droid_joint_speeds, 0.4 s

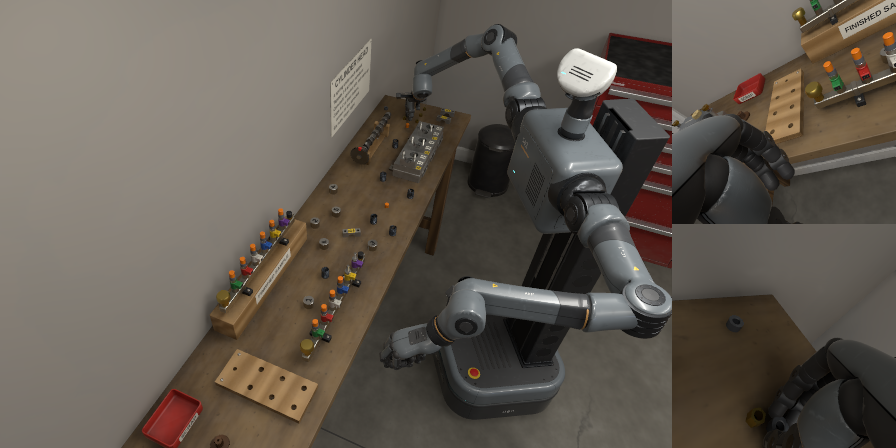R joints 0 115 -54 79 -94 38 -89, 289 -750 16, 0 1 -100, -9 -100 -1, 9, tips 17 32 123, 25 58 125, 6 58 124, -13 40 65. L joints 4 93 -5 108 81 -52 19, 560 464 162, 0 0 -100, -100 7 0, 41, tips 17 -18 124, 26 -75 124, 6 -76 125, -13 -40 67. Torso joints 664. Base. Camera 770 1046 1194, -6 -71 -71, -100 9 0

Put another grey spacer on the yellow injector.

[0.00, 0.06, -0.01, 0.03, 0.06, -0.01, -0.03, 1.00, 0.000, 0.008, -0.001, 0.000, -0.008, -0.003, 0.000, -0.005, -0.001, 0.000, 0.000, -0.007, -0.01, 0.00, 0.00, 0.00, 0.00, 0.00, 0.00, 0.57, 0.000, 0.000, 0.000, 0.000, 0.000, 0.000, 0.000, 0.000, 0.000, 0.000, 0.000, 0.000, 0.000, 0.000, 0.000, 0.000]
